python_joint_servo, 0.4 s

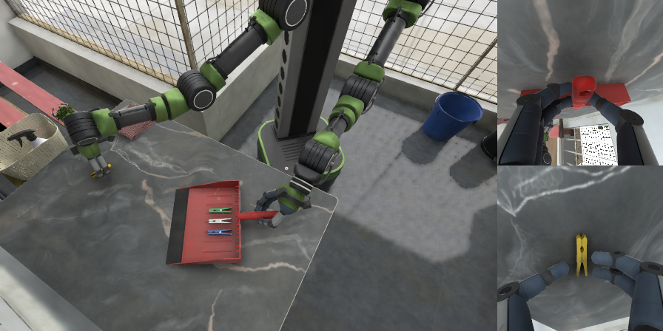R joints 69 57 46 -33 -85 -99, 304 -923 14, 17 -13 -98, 85 53 8, 30, tips 0 -24 130, 12 23 131, -12 23 131. L joints -46 51 52 -1 -40 -133, 607 -417 50, 0 -66 -75, 97 -19 17, 17, tips 0 17 145, 12 -18 146, -12 -16 146. Torso joints 396. Camera 874 -507 767, -52 11 -84, 22 98 -1
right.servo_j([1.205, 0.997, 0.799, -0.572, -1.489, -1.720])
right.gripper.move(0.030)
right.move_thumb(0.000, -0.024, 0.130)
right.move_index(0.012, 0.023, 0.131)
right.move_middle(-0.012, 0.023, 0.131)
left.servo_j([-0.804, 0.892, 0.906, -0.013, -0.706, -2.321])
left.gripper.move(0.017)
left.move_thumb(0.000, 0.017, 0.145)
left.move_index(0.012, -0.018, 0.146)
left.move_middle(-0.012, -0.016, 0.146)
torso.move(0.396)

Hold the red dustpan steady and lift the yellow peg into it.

right.servo_j([1.205, 0.992, 0.780, -0.573, -1.469, -1.707])
left.servo_j([-0.804, 0.891, 0.908, -0.014, -0.707, -2.320])
left.gripper.move(0.002)
left.move_thumb(0.000, 0.003, 0.139)
left.move_index(0.012, -0.006, 0.142)
left.move_middle(-0.012, -0.004, 0.141)
